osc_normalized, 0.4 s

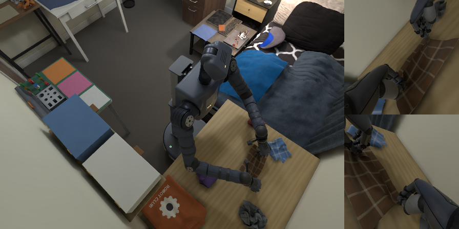R 602 -175 10, -3 -2 -100, 89 45 -4, 0, tips 14 52 119, 21 56 125, 4 54 124, -13 51 122, -27 53 109. L 551 37 10, -4 1 -100, -94 35 4, 0, tips 17 -52 120, 19 -58 126, 3 -52 124, -13 -49 121, -27 -51 109. Base. Camera 301 -566 1310, -29 33 -90, 79 62 -3

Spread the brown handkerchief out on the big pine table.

[0.041, -0.008, -0.008, 0.000, 0.000, 0.000, 0.75, -0.022, -0.241, 0.088, 0.008, 0.153, 0.046, -0.007, 0.101, 0.027, 0.000, 0.080, 0.000, -0.002, 0.067, 0.000, 0.052, 0.004, -0.006, 0.000, 0.000, 0.000, 0.74, -0.028, 0.257, 0.093, -0.004, -0.181, 0.056, 0.000, -0.118, 0.027, 0.000, -0.100, 0.006, -0.002, -0.073, 0.000, 0.000, 0.000, 0.000]
